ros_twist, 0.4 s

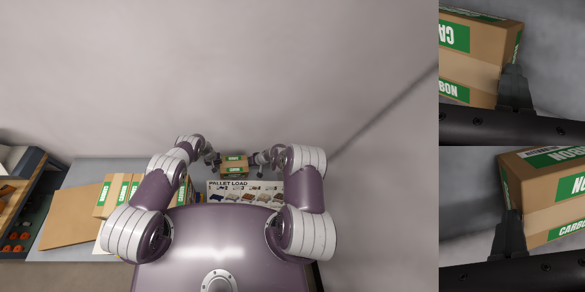R 498 -187 89, 24 30 -92, -13 95 28, 0. L 487 7 85, 1 -29 -96, -5 96 -29, 0. Base. Head 0 58. Camera 14 -1 1083, 53 0 -85, 0 -100 0

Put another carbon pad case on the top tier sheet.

right_twist: {linear: {x: -0.001, y: 0.000, z: 0.062}, angular: {x: 0.00, y: 0.00, z: 0.00}}
right_gripper: {position: 0.000}
left_twist: {linear: {x: -0.002, y: -0.002, z: 0.061}, angular: {x: 0.00, y: 0.00, z: 0.00}}
left_gripper: {position: 0.000}
cmd_vel: {linear: {x: 0.000, y: 0.000}, angular: {z: 0.000}}
head: {pan: 0.00, tilt: 0.00}
